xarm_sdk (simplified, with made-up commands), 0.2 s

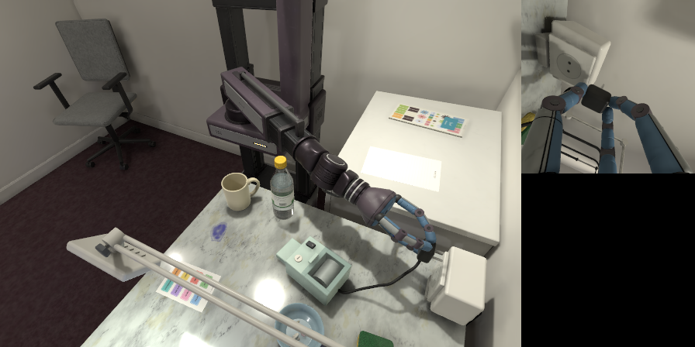R 401 687 162, 28 95 -15, 11 13 99, 30, tips 0 -43 153, 4 6 148, -16 8 149. Camera 813 602 681, -58 -43 -69, -51 85 -10
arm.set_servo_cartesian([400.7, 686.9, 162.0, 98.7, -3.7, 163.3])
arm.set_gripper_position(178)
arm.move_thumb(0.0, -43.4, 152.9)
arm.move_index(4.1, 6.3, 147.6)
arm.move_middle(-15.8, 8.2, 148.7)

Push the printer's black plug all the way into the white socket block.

arm.set_servo_cartesian([400.4, 687.2, 158.9, 98.5, -3.7, 163.4])
arm.set_gripper_position(90)
arm.move_thumb(0.0, -9.5, 144.7)
arm.move_index(-0.9, -19.2, 135.9)
arm.move_middle(-4.4, -13.1, 137.8)
